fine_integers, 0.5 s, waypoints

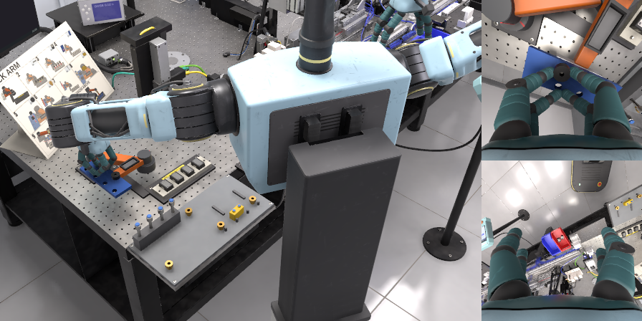R 290 -347 497, 0 0 -100, 0 100 0, 112, tips 19 -66 131, 19 66 131, -19 66 131, -19 -66 131. L 474 442 115, 0 0 -100, -60 -80 0, 18, tips 19 17 131, 19 -17 131, -19 -6 127, -19 6 127. Base. Camera -758 396 1180, 71 -22 -67, -30 -95 0
28960,-34695,49655,2,-31399,-16,11170,1859,-6584,13116,1857,6569,13122,-1857,6569,13122,-1857,-6568,13122,47365,44159,11493,-29797,9869,31,1761,1920,1680,13095,1857,-1702,13114,-1857,-628,12692,-1857,621,12694,0,0,0

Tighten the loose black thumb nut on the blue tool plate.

28986,-34688,49649,1,-31385,-25,11170,1859,-6583,13116,1857,6567,13123,-1857,6567,13123,-1857,-6567,13123,48458,44925,11498,-24378,19818,41,277,1900,536,12694,1857,-92,12473,-1857,-131,12477,-1857,124,12479,10,2,3
